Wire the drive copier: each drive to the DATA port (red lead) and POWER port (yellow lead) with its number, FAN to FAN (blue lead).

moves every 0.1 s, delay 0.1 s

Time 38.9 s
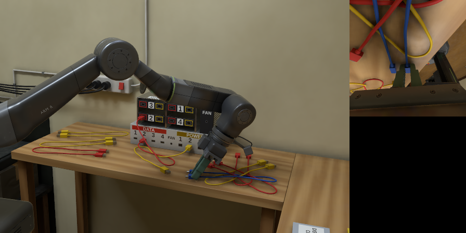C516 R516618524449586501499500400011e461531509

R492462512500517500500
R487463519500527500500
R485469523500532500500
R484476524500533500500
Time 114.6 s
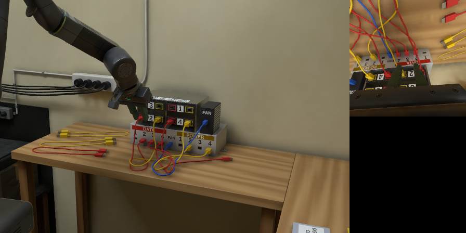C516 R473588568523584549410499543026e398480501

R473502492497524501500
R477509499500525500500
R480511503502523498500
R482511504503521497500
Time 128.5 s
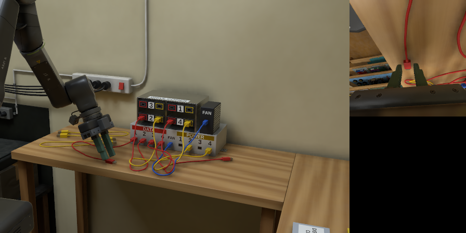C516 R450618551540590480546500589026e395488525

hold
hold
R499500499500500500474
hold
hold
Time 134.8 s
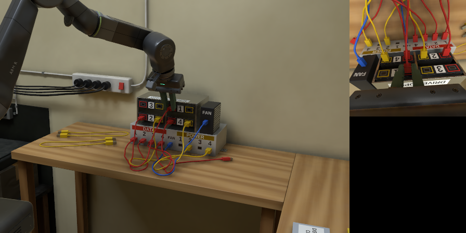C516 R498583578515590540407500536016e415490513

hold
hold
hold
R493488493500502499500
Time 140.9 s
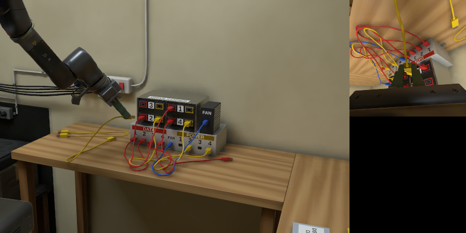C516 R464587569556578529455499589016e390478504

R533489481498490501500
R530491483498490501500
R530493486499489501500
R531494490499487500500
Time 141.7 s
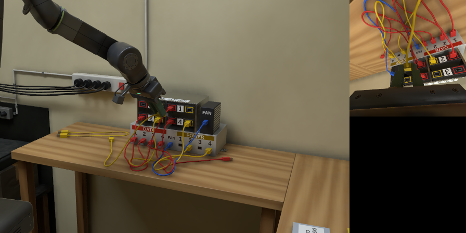C516 R493581556541579545426500568016e399479498

R544509510504478497500
R542516512505478497500
R533526511506483497500
R521534509505489497500
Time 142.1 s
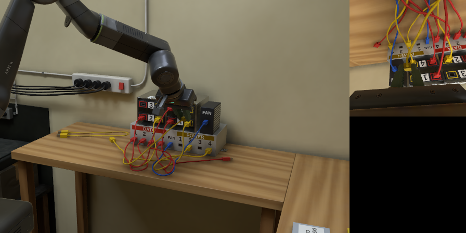C516 R512587560527575561409499542016e419488501

R509538506504495498500
R504538504503498499500
R503537503503500499500
R504536504503500499500
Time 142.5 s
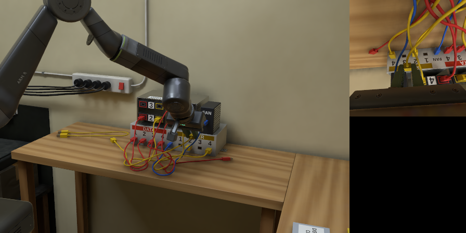C516 R517603562525570567406500535016e433497503

R506529504502500499500
R508521503
R506510502
hold
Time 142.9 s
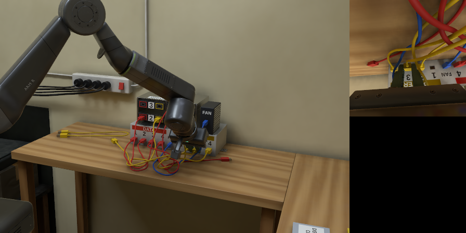C516 R520615564526569568406500535016e442505506

hold
hold
R499500499
hold
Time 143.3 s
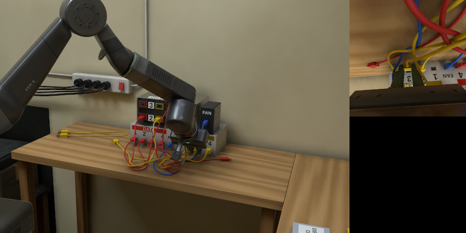C516 R520615564526569568406500535016e442506506

hold
R500499503
R501500506500501500500
R502500507
R501499506
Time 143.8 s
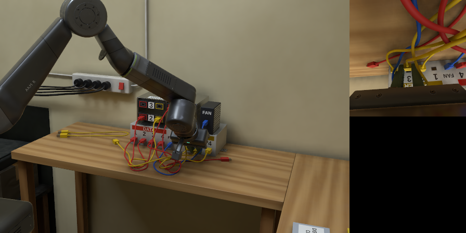C516 R521615565526569568407500536016e442506507

R501499506
R501499505
R501500505
R502500505
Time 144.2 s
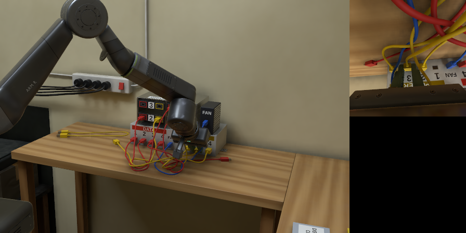C516 R521615567526569568407500536016e443507508

R501500505
hold
hold
R502501507501500500500
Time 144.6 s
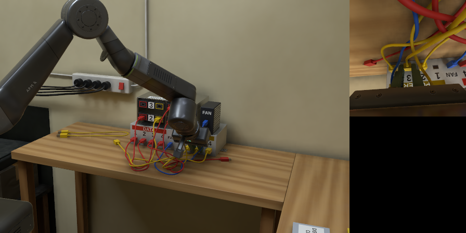C516 R522615568526569568407500536016e443507509

R503502511502500499500
R504502513502500499500
R504503513502500499500
R504503513
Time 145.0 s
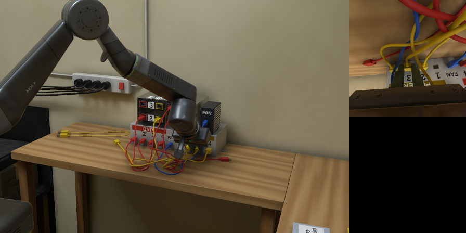C516 R522615569526568568407499536016e443508509

hold
hold
R501501504500501499500
R499499499499501500500
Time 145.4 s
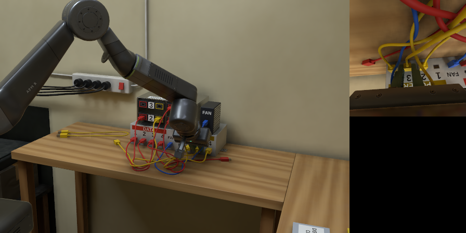C516 R522615569526568569407499536016e444509509

R499499498
R499499499500500500510
hold
hold
hold
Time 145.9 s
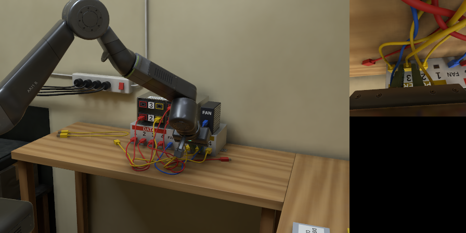C516 R522615569526569568407499536016e443508509

hold
R499499499
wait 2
R499499501500499500500
R499500501499499500474
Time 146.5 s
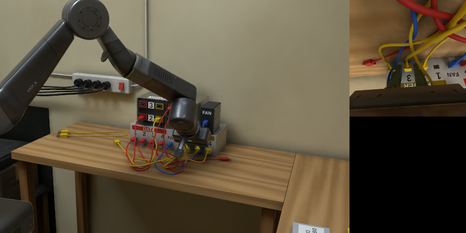C516 R522615569526569568407500536026e443508509

R499500501
hold
hold
hold
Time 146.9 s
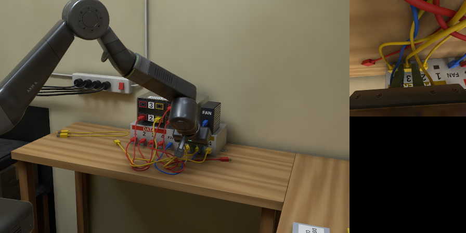C516 R522615570526569567407500536016e443508510

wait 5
R500500504502500499500
R501502508503500499500
R502502511503500499500
R503502512
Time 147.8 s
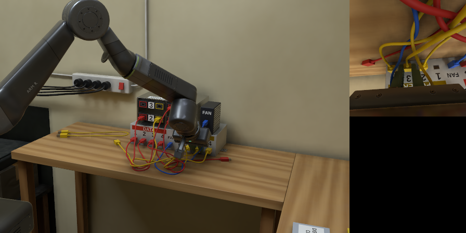C516 R522615570526568569407500536016e443508509

R503502512502500499500
hold
hold
R500501505500500500500
R498499500499500500500
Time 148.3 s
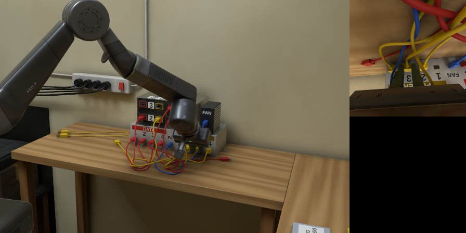C516 R522615570526568568407500536016e444509510

R498499499
R498499500500499500510
R498499500
hold
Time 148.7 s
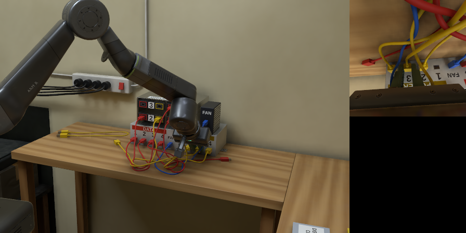C516 R522615570526569567407500536016e443508510

hold
hold
hold
hold
hold
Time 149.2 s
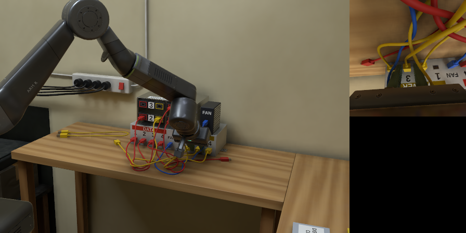C516 R522615570526569568406500535026e443508509

R497487494
R495474487
R493460481
R493454478499501500500
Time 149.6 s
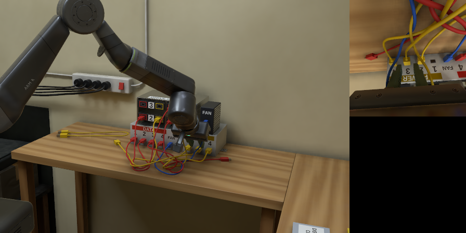C516 R520606565526569568406500535026e438502505

R495452476497505502500
R497454476494511504509
R502463479490518507500
R506472483487524510500
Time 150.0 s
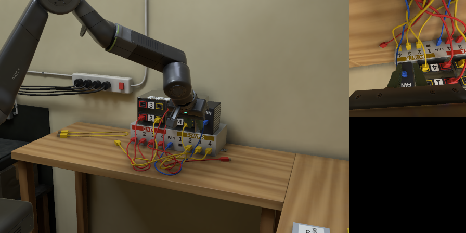C516 R519587555530576557413498549035e425491501

R510483488487526512500
R511488491488526513500
R511494492489526515500
R511496493491526516500
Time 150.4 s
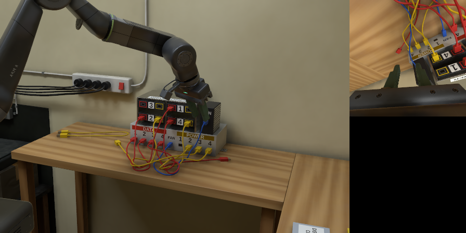C516 R523582551531589535434493575035e423491504

R511498494493526516500
R511498495494526517500
R512499496496526517500
R513501498499526517500
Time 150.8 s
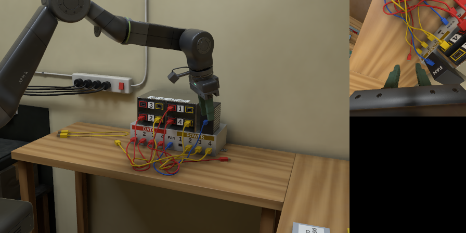C516 R528581548515598516475488596035e435501510

R514504501501526516500
R516508505502525514500
R518516514504523508500
R519525523504521502500
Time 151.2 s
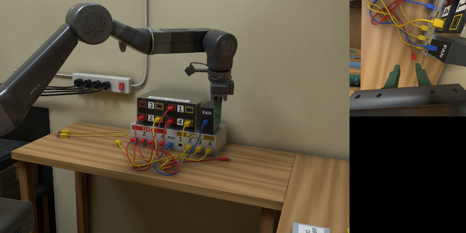C516 R535584550501599516510484598035e444511513

R515532524502515497500
R511537521501509495500
R507537513500505496500
R504536507
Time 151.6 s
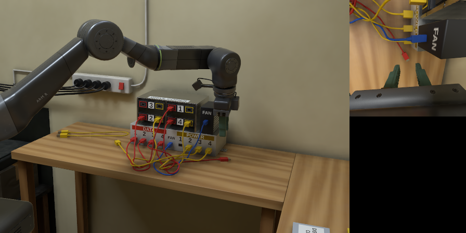C516 R541599559508598518528481594035e450521519

R501532503500501498500
R499526501
R499514500
hold
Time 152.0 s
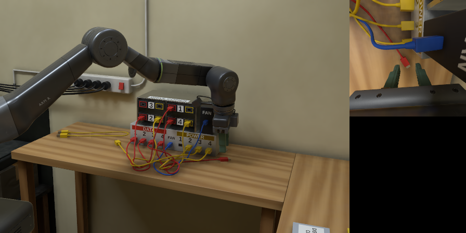C516 R542612560509598517530481594035e452526521

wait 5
R499498499
hold
hold
hold
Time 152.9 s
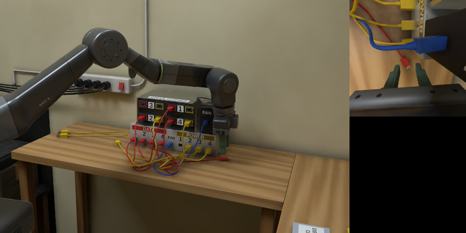C516 R543612560510598517530481594035e453527521

R498501499500492497492
R498503499500486495500
R498502499499489496500
R499501499499494497500
R498504499500489495500
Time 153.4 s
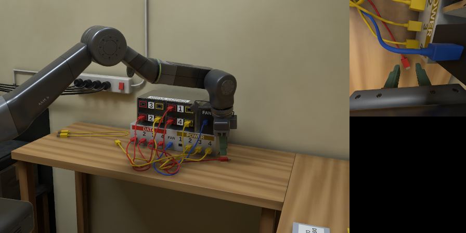C516 R542613560512598517515481597027e452525521

R497508499501482493500
R497513499500483493500
R496517500500488494473
R497512501500493496500
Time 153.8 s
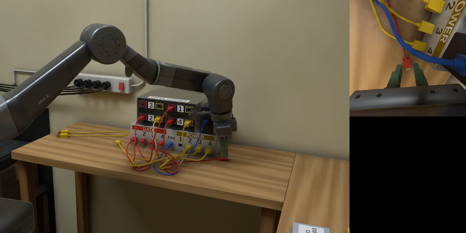C516 R542616560515597521495480598027e451524520

hold
hold
hold
hold
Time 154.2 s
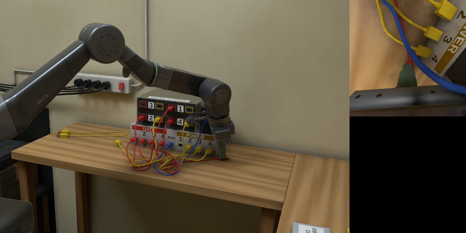C516 R542618560517596521488480597000e451524520

R499504501500500500527
hold
hold
hold
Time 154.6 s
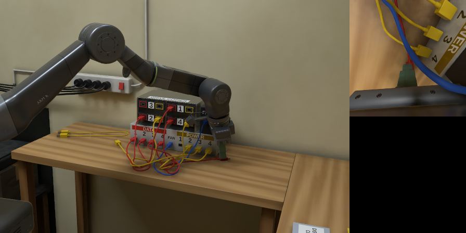C516 R542618560518596521488481597000e451524520

hold
hold
R500494500
R500486500
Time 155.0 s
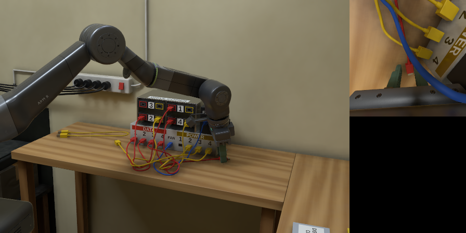C516 R542620560517596521488480597027e451524521

R499480500
R499479500
R499484499
hold
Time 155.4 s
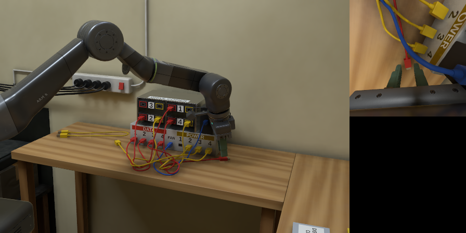C516 R542613560517596522488480597027e450522520

hold
hold
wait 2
R500500496499502506505
R501501494498504512500
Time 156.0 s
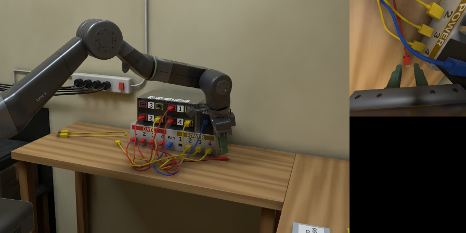C516 R542612560516596521489480597027e450523520

R500508499498508516500
R497513506499512515500
R496518507499511510500
R497517504500506505468
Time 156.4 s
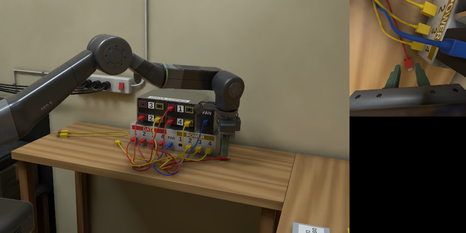C516 R542615560500598519503481598032e456533521

R498511501
R499503499500501500500
hold
hold
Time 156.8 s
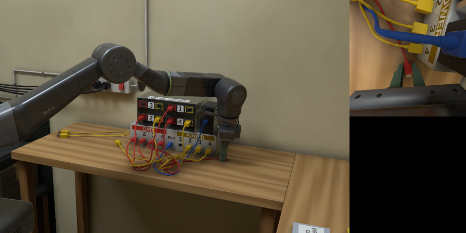C516 R541620561497598519510481598017e458537522

hold
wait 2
R498492488497498499500
R497482476493495498500
R494470465491492497500
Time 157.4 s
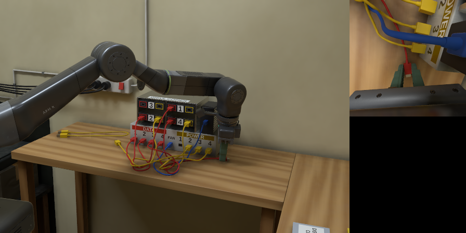C516 R541618558497599516508484598016e458536522

R488466460490488496500
R480464461491484495500
R472466465494481496500
R463468472497478497500
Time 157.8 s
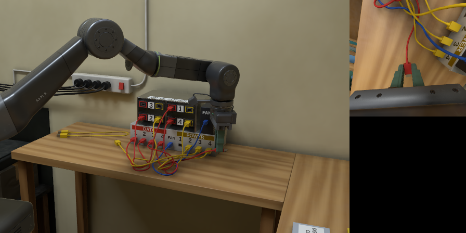C516 R534604543501600503488497599016e451520516

R457470479499476497500
R452473491500476498500
R450476501500477500500
R449479510499478501500
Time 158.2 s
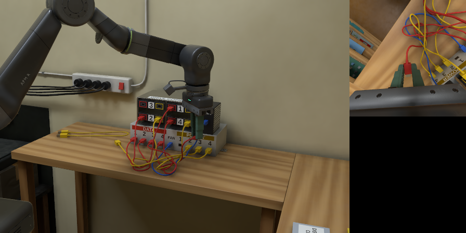C516 R513591538504600503451500587016e430497509

R449481517499479502500
R450483522498481502500
R452484525498482502500
R453485526498482502500
